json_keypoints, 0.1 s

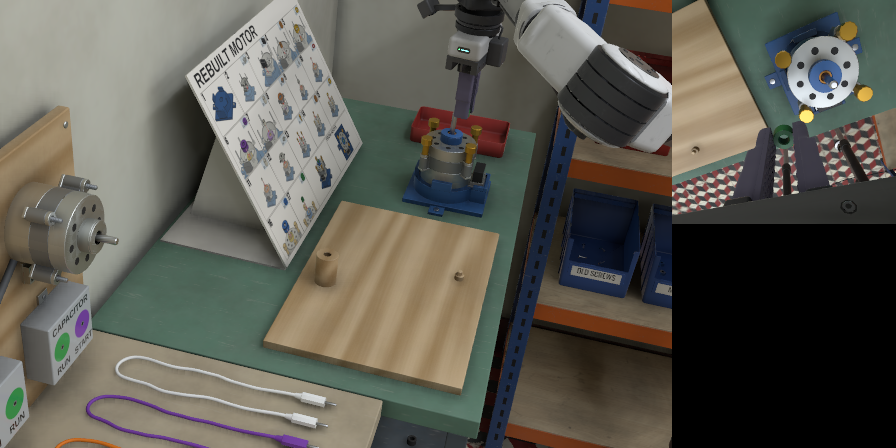R 627 -87 180, -1 1 -100, -24 -97 -1, 17. Camera 635 1193 737, 11 -84 -53, -98 -18 8
{"arm": {"points": [627.7, -88.3, 300.4, 631.5, -69.3, 180.6, 622.5, -105.0, 180.3]}}

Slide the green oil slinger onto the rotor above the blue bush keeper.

{"arm": {"points": [634.6, -125.1, 299.4, 638.8, -109.4, 179.4, 631.0, -140.3, 179.4]}}
